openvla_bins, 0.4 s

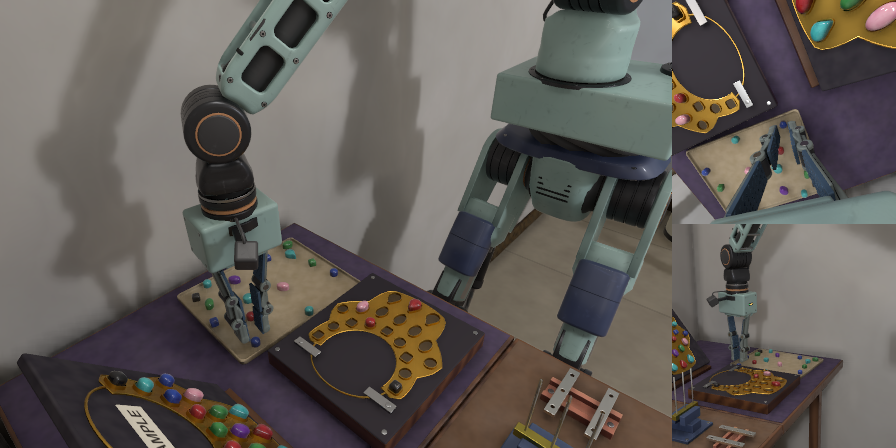R -116 132 632, 3 84 54, -80 34 -49, 18. Base. Camera 494, -3 -84 -54

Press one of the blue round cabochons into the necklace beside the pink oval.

128 137 134 128 128 128 33 128 128 128
